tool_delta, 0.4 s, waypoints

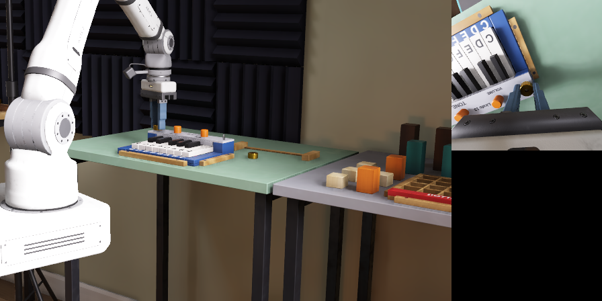R -179 276 1834, 0 100 0, -61 0 79, 23. Base. Camera 1119, 0 18 98, 100 -3 0

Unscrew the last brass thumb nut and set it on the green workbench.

R501500501500501463515
